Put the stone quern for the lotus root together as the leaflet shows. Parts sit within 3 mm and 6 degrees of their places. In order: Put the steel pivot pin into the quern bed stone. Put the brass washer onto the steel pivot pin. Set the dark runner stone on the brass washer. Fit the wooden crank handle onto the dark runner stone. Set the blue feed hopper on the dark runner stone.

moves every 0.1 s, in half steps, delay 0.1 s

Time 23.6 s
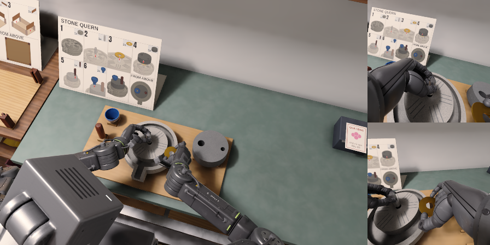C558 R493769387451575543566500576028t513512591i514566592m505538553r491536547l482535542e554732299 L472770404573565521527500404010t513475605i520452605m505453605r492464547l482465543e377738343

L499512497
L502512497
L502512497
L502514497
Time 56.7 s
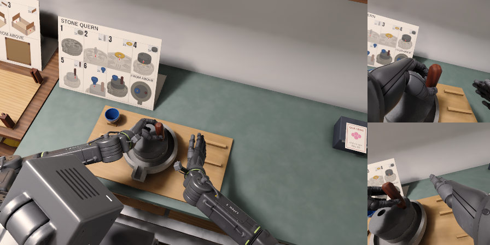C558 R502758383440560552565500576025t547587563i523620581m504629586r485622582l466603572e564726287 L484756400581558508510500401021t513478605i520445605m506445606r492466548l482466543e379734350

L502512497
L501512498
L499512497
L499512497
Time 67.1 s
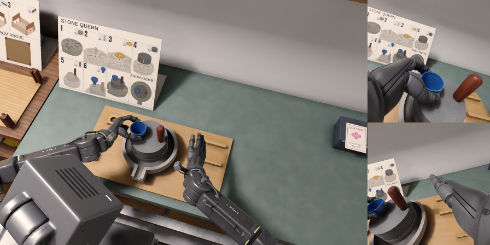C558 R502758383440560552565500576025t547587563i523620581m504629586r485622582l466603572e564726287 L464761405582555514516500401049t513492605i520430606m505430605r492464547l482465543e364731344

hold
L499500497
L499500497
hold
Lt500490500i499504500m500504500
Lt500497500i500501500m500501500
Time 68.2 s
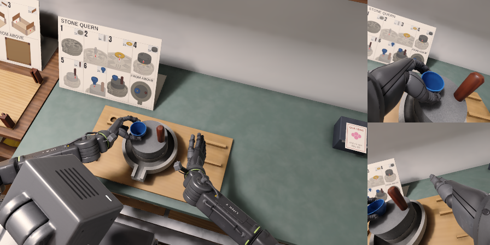C558 R502758383440560552565500576025t547587563i523620581m504629586r485622582l466603572e564726287 L464762405582555514516500401054t513494605i520427606m505428605r492464547l482465543e364731344

Lt500509500i500492500m500491500r500500503l500500502
Lr500501503l500501503
Lr500501506l501502503
R501498498 Ll501502504
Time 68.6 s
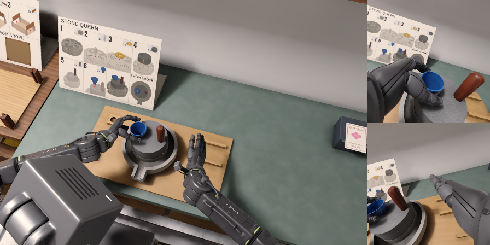C558 R502758383440560552565500576025t547587563i523620581m504629586r485622582l466603572e564726287 L464762405582555514516500401071t513503605i520419606m505419605r492465550l482466545e364731344

R505496496 Lr500501504
R510492495502500501500 L497498498r500500502l500500502
R517488492 L495496497r500500501l500500501
R524486489 L489490495r500500501l500500501
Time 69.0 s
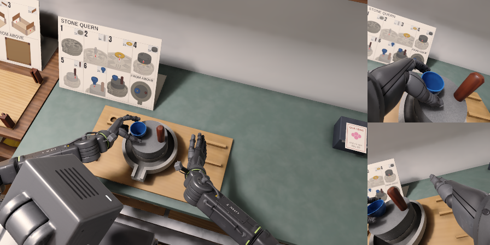C558 R503758383440560552565500576025t547587563i523620581m504629586r485622582l466603572e565725286 L464762405582555514516500401072t513503605i520419606m505419605r492466555l482467549e364731344

R530482486501500503500 L474482493
R534480484502500504500 L458472492
R537480483 L438460489
R536480485 L420454488
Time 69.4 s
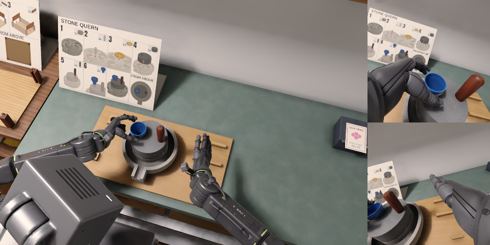C558 R508755381439559553566500576025t547587563i523620581m504629586r485622582l466603572e568721282 L459759405582556514517500401072t513503605i520419606m505419605r492466556l482467550e359727342

R530482486502500501500 L404452487499500502500e417422481
R526484488e519472486 L393450489e415408477
R524486489502500501500e517474487 L395454490500502504500
R521488489 L405458490
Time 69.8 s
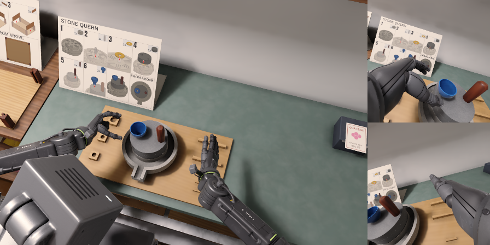C558 R513753379438558553565500576025t547587563i523620581m504629586r485622582l466603572e571717279 L444751403582556514517500401072t513503605i520419606m505419605r492466556l482467550e345714339

R517490492 L424468492
R513492494502500501500 L445476494
R508494495 L467484496
hold
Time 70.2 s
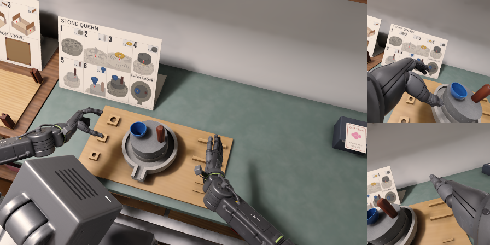C558 R516751378438557554565500576025t547587563i523620581m504629586r485622582l466603572e573715278 L432746402581557513516500401072t513503605i520419606m505419605r492466556l482467550e338704335

hold
R501498498
hold
hold
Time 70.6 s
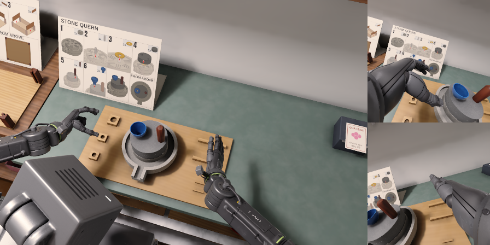C558 R516751378438557554565500576025t547587563i523620581m504629586r485622582l466603572e573715278 L431746402581557513516500401072t513503605i520419606m505419605r492466556l482467550e338703335

L499500497
hold
hold
hold
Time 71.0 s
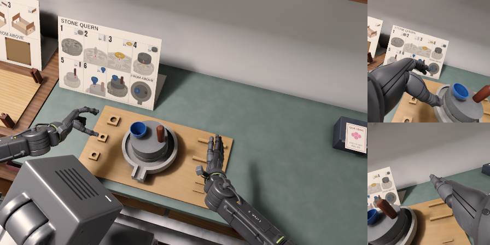C558 R516751378438557554565500576025t547587563i523620581m504629586r485622582l466603572e573715278 L431746402581557513516500401072t513503605i520419606m505419605r492466556l482467550e338703335

hold
hold
hold
hold
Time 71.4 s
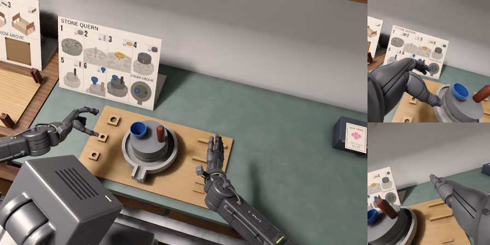C558 R516751378438557554565500576025t547587563i523620581m504629586r485622582l466603572e573715278 L431746402581557513516500401072t513503605i520419606m505419605r492466556l482467550e338703335

done
